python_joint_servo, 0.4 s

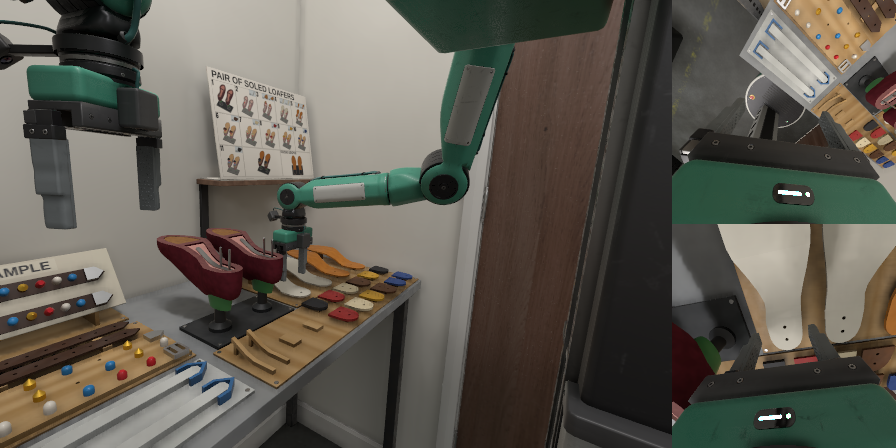R joints 13 21 -22 76 24 -82 13, 530 -305 60, 0 0 -100, 2 -100 0, 70. L joints 47 52 -81 135 -127 89 -69, 340 193 301, 0 0 -100, 50 -86 0, 110. Torso joints 924. Base. Camera -37 343 353, 55 -82 -18, -83 -56 5
right.servo_j([0.229, 0.370, -0.377, 1.329, 0.428, -1.429, 0.229])
right.gripper.move(0.070)
left.servo_j([0.819, 0.916, -1.421, 2.352, -2.208, 1.560, -1.210])
left.gripper.move(0.110)
torso.move(0.924)
base.move(0.000, 0.000, 0.000)

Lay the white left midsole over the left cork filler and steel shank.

right.servo_j([0.238, 0.348, -0.386, 1.240, 0.417, -1.358, 0.208])
